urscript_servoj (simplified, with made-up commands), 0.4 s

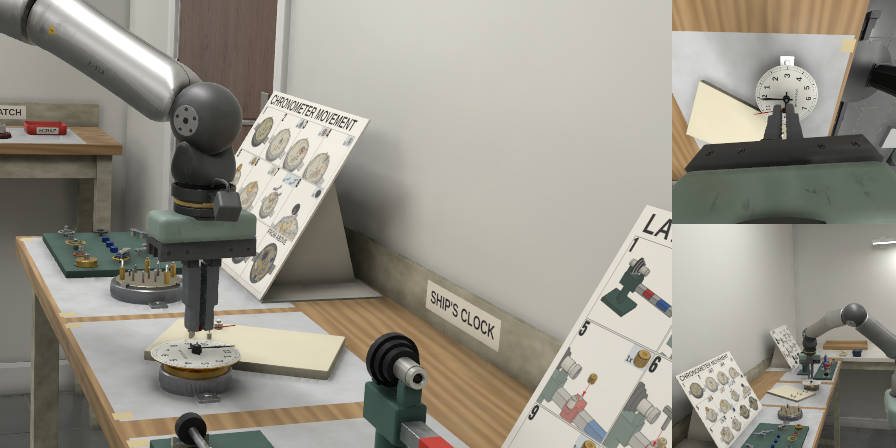R joints -44 50 -75 109 53 67 32, 515 -71 74, 1 0 -100, -99 -10 -1, 6. Torso joints 468. Camera 184 -1230 431, 38 90 -20, 92 -38 6
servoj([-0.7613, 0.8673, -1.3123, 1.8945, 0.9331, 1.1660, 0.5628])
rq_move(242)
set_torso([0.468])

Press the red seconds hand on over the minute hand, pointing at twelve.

servoj([-0.7506, 0.8954, -1.3275, 1.9072, 0.9658, 1.1746, 0.6968])
rq_move(255)
